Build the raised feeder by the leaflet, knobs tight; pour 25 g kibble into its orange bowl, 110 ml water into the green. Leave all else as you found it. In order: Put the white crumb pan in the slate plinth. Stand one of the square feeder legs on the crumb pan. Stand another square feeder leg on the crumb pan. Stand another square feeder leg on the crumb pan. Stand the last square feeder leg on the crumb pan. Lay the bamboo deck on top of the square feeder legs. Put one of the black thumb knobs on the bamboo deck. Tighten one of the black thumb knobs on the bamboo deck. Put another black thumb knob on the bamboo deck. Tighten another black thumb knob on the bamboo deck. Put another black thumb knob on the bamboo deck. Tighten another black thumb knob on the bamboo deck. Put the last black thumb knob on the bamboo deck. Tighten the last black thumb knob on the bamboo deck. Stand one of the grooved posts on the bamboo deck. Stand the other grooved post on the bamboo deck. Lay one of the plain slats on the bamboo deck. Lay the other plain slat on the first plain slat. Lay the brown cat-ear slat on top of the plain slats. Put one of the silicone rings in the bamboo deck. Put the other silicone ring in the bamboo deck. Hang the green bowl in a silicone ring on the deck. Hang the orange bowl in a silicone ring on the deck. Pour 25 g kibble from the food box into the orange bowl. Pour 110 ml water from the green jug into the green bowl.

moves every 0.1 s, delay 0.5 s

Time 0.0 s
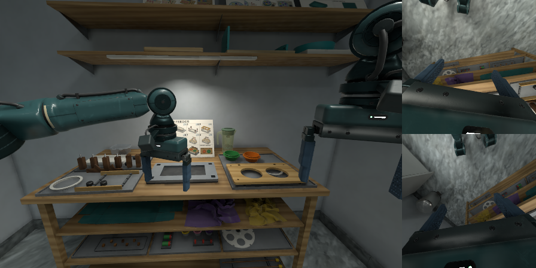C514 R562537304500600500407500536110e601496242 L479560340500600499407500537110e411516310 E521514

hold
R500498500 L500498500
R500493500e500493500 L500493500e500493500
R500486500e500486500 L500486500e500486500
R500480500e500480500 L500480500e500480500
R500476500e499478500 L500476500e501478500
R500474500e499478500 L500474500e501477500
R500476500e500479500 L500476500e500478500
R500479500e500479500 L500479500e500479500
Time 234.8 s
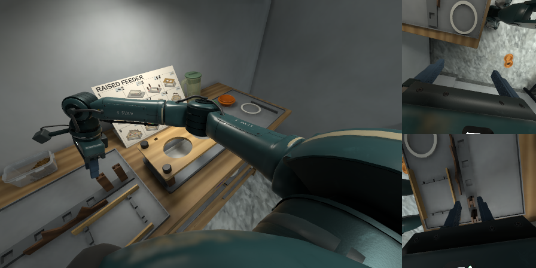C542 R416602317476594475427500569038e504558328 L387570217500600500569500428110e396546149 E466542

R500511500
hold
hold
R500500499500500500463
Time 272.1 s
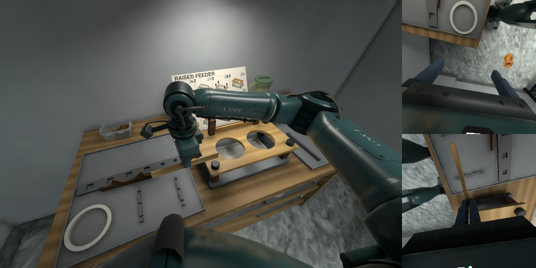C542 R495593323500600500464500593005e571549320 L392570265500600500533500406110e372546200 E490542

R534487543501501499500
R534488543
R533488542
R534488542
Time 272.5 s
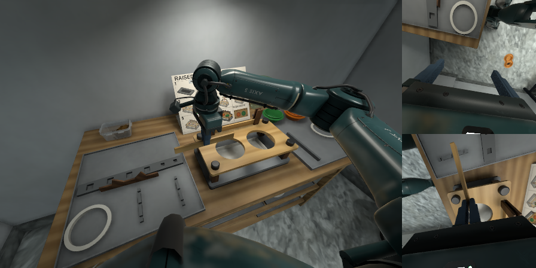C542 R510588341500600499465501594005e581546318 L392570265500600500533500406110e372546200 E490542

R534488542501501500500
R532490539
R521502526
R509513513
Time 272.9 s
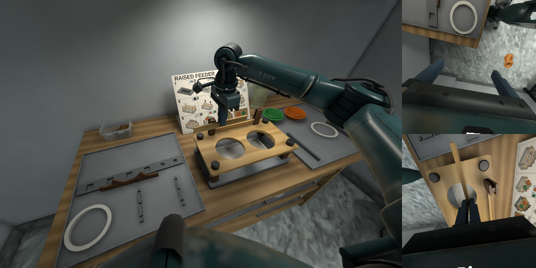C542 R524582360500600500466501594005e584542317 L392570265500600500533500406110e372546200 E490542

R502513504
hold
hold
hold
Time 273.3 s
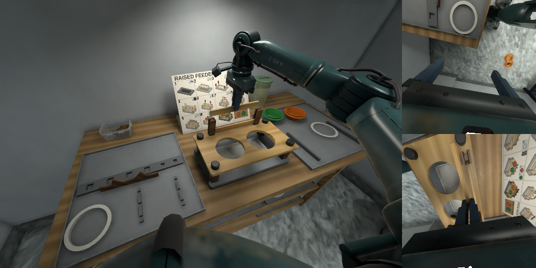C542 R538578376500600500467500594005e582539318 L392570265500600500533500406110e372546200 E490542

R500501500
R501503500
R501504500499500500500
R501505501
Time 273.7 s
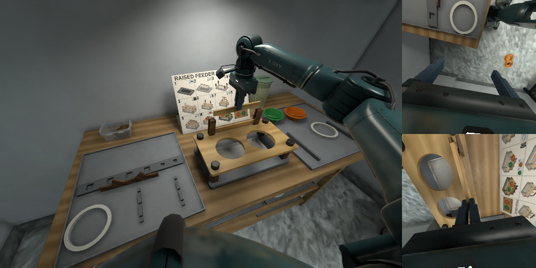C542 R539582378500600501466500594005e582541318 L392570265500600500533500406110e372546200 E490542

R500506501
R500506500500500501500
R500505500
R500505500
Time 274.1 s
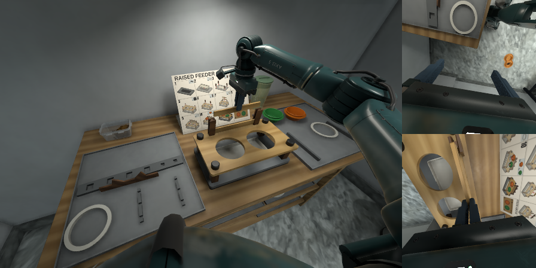C542 R540583378500600500466500594005e582541318 L392570265500600500533500406110e372546200 E490542

R500505500
R500506500
R501506500
R500506500
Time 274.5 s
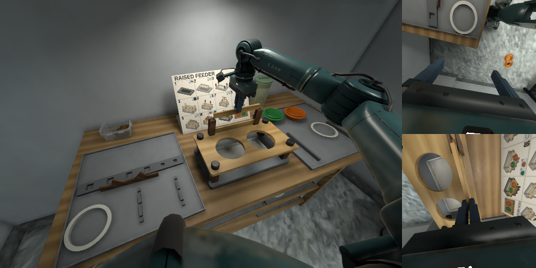C542 R540585378499600500466500594005e583542318 L392570265500600500533500406110e372546200 E490542

R500505500
R500505500
R500506500
R500506500
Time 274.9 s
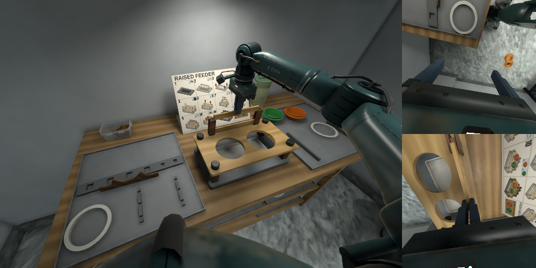C542 R540588379499600500466500594005e583543318 L392570265500600500533500406110e372546200 E490542

R500506500
R500505500
R500506500
R500506500
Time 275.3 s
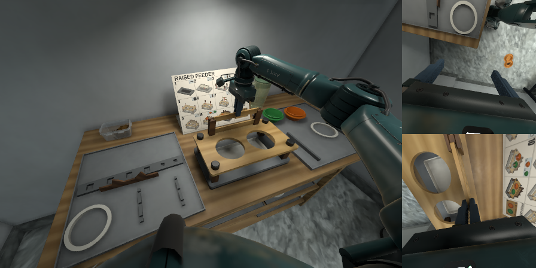C542 R540590379499600500466500594005e583544317 L392570265500600500533500406110e372546200 E490542

R500506500
R500505500
R500505500
R500505500
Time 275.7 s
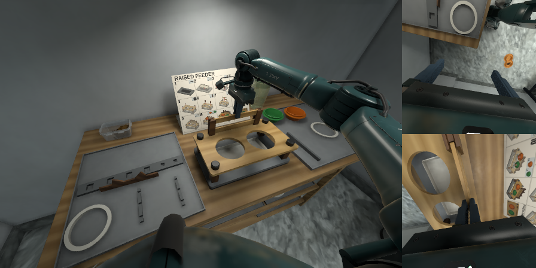C542 R540593379499600500466500594005e583546317 L392570265500600500533500406110e372546200 E490542

R500506500
R500506500
R500506500
R500505500
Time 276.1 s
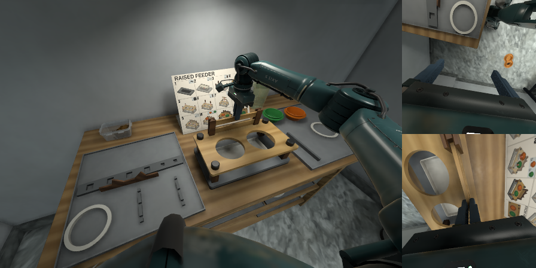C542 R540595379499600500466500594005e583547317 L392570265500600500533500406110e372546200 E490542

R500505500
R500505500
R500505500
R500505500
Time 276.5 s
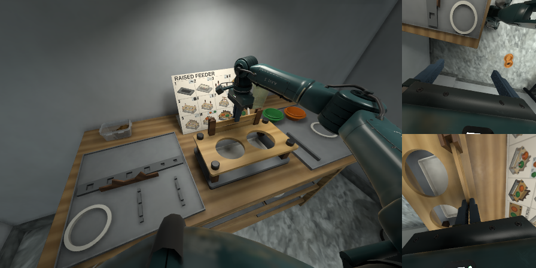C542 R540598379499600500466500594005e583548317 L392570265500600500533500406110e372546200 E490542

R500500500
hold
hold
hold
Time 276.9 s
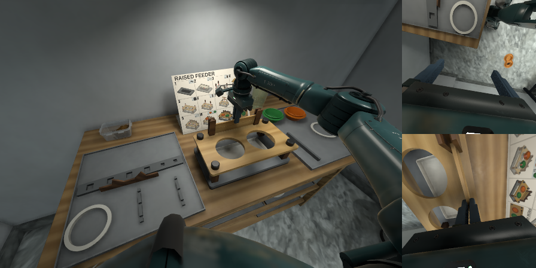C542 R540599379499600500466500594005e583548317 L392570265500600500533500406110e372546200 E490542

hold
hold
R500500500500500500515
hold
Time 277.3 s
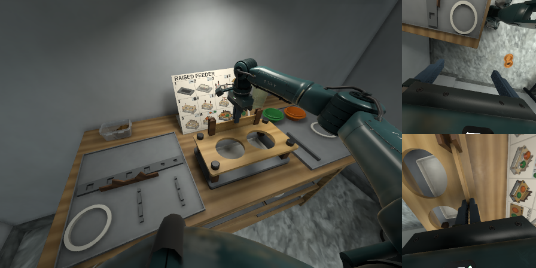C542 R540599379499600500466500594005e583548317 L392570265500600500533500406110e372546200 E490542

hold
hold
R500493500
R500479500
R498464499500501500500
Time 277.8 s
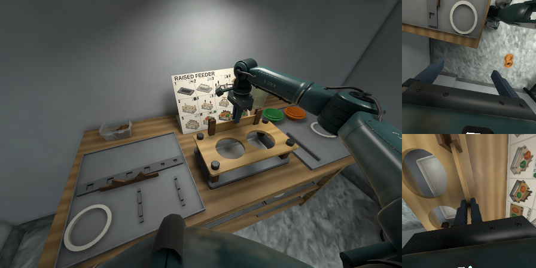C542 R540599379499600500466500594018e583548317 L392570265500600500533500406110e372546200 E490542

R493456496
R483462491501502500503
R469479483501504500500
R459497477501505500500
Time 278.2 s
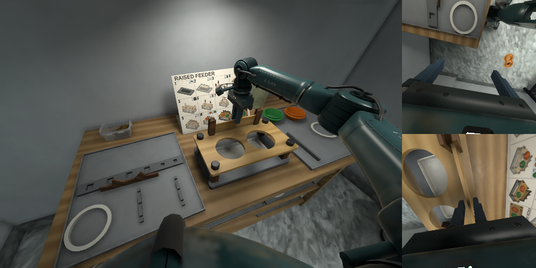C542 R540595379499600500466500594020e583547317 L392570265500600500533500406110e372546200 E490542

R455508475502505500500
R454511474502505500500
R454512474502506501500
R453512474502506501500
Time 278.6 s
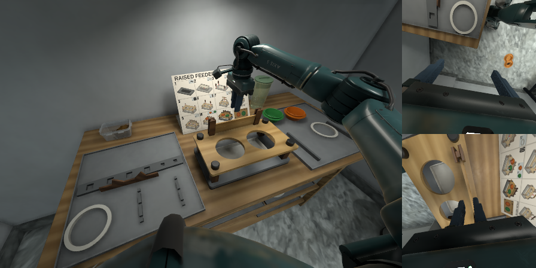C542 R533580375499600501470499595023e581540318 L392570265500600500533500406110e372546200 E490542

R454512474502506501500
R454511474502505500500
R454511474502505500500
R453512474503506501500
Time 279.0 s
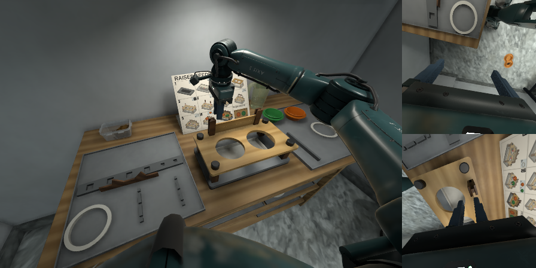C542 R513584364499600504478496597023e575543320 L392570265500600500533500406110e372546200 E490542

R454513475503506501500
R460519478502505500500
R470531483501503500500
R483538490501502501500
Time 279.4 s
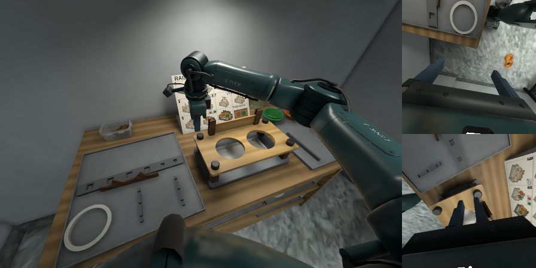C542 R493589353500600507486493599023e563545321 L392570265500600500533500406110e372546200 E490542

R494535496
R499524499
R500512500
hold
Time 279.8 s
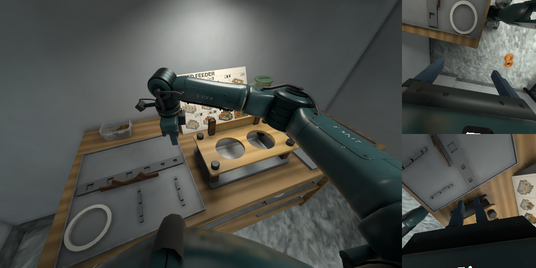C542 R477598343500599510493490599023e550549321 L392570265500600500533500406110e372546200 E490542

hold
hold
hold
hold
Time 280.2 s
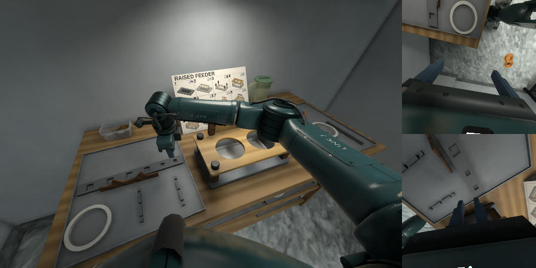C542 R475609342499599511494489599023e549555320 L392570265500600500533500406110e372546200 E490542

R500499500
hold
R500499501
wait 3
B500503509
B499509526
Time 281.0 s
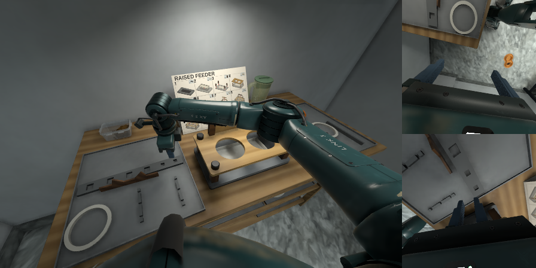C542 R475609342499599511494489599023e549555320 L392570265500600500533500406110e372546200 E490542

R499500499 B499515544
B498519556
B498521561
B498520559
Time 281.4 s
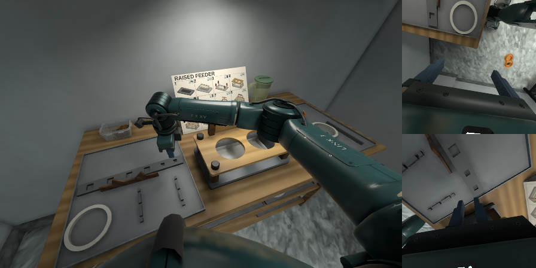C542 R475609342499599510494489599023e548555320 L392570265500600500533500406110e371546200 E490542

B499517549
B499511534
B500505514
hold
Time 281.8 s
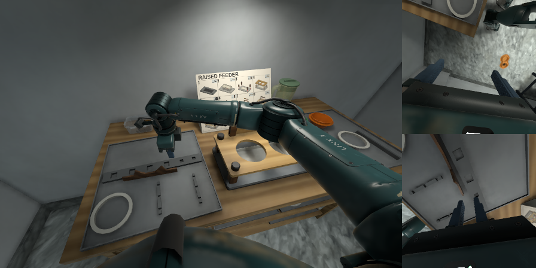C542 R475609342499599510494490599023e549555320 L392570265500600500533500406110e372546200 E490542

hold
hold
hold
R501511498
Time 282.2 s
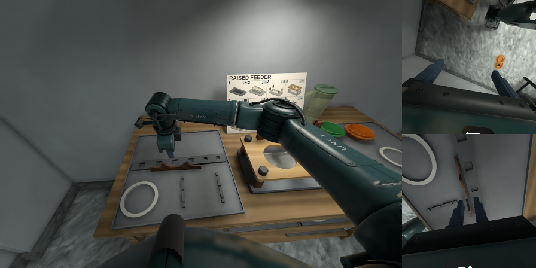C542 R475609342500599511494489599023e549555320 L392570265500600500533500406110e372546200 E491542

R503522496
R503530495
R503531495
R502530497
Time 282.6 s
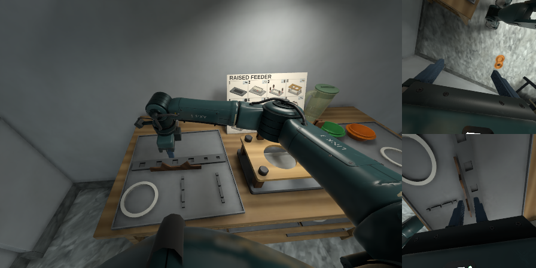C542 R475609342499599511494489599023e549555320 L392570265500600500533500406110e372546200 E490542

R501526499
R500523499
R500519500
R500510500
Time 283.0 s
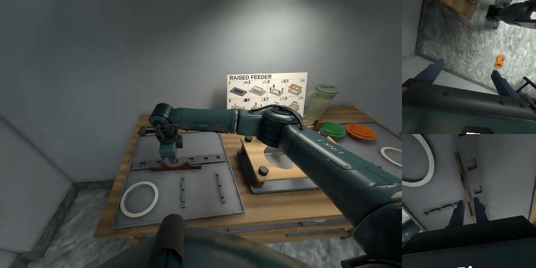C542 R476620340499599510494490599023e550560319 L392570265500600500533500406110e372546200 E490542

R500503500
hold
R500500500500500500477
hold
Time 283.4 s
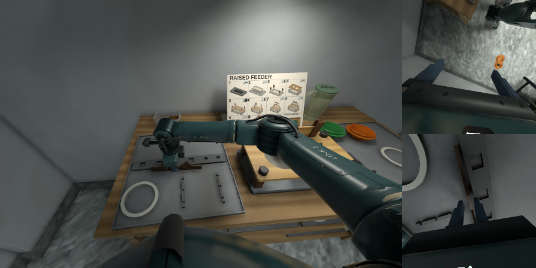C542 R476630340499599510494490599023e549565318 L392570265500600500533500406110e372546200 E490542

hold
hold
hold
hold
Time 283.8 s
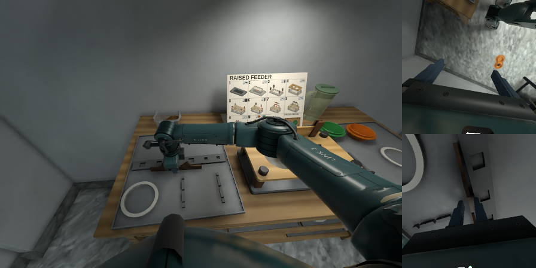C542 R476631340499599511494489599018e549565317 L392570265500600500533500406110e372546200 E490542

hold
hold
R500485500 L501501498
R502469502 L501501497
R510458507499498500500
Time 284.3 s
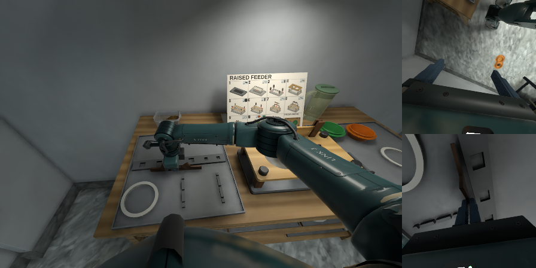C542 R476631340499599510494489599005e549565317 L392570265500600500533500406110e372546200 E490542

R518456513498496499500
R523455517498495499500
R525457518498495500500
R527457519498495500500
R527457519498495499500
